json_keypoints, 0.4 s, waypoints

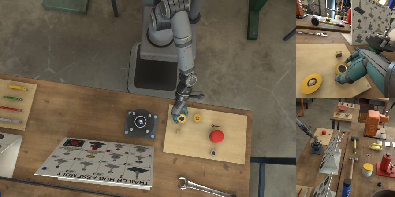R 493 126 18, 38 37 -85, 70 -72 0, 28, tips 13 11 105, 13 66 106, 5 37 62. Base. Camera 685 -26 1172, -23 -1 -97, -8 100 1
{"arm": {"points": [448.3, 82.2, 119.7, 476.7, 143.6, 17.7, 510.3, 109.2, 17.7], "thumb": [12.9, 10.5, 104.6], "index": [12.6, 65.7, 105.6], "middle": [5.0, 36.5, 62.2]}, "base": [0.0, 0.0, 0.000]}

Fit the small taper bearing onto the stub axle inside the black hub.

{"arm": {"points": [447.3, 82.0, 118.5, 482.8, 137.7, 17.1, 504.3, 115.8, 17.3], "thumb": [13.8, 25.1, 102.7], "index": [14.6, 50.3, 102.7], "middle": [5.0, 36.5, 59.2]}, "base": [0.4, -0.3, 0.000]}
